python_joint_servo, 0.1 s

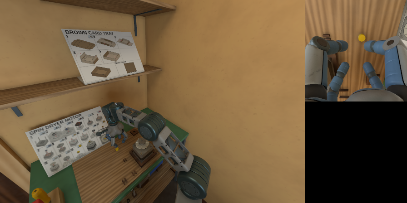R joints 46 -80 44 57 0 79 58, 588 157 120, 0 0 -100, 91 -42 0, 52, tips 0 -35 158, 35 0 157, 0 36 158, -35 0 158. Torso joints 581. Base. Camera 24 129 728, 80 -33 -50, -38 -93 0
arm.servo_j([0.800, -1.392, 0.777, 0.999, 0.006, 1.373, 1.015])
arm.gripper.move(0.052)
arm.move_thumb(0.000, -0.035, 0.158)
arm.move_index(0.035, 0.000, 0.157)
arm.move_middle(0.000, 0.036, 0.158)
arm.move_ring(-0.035, 0.000, 0.158)
torso.move(0.581)
base.move(0.000, 0.000, 0.000)

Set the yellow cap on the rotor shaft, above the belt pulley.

arm.servo_j([0.774, -1.381, 0.852, 0.963, 0.011, 1.325, 1.025])
arm.move_middle(0.000, 0.035, 0.158)
torso.move(0.580)
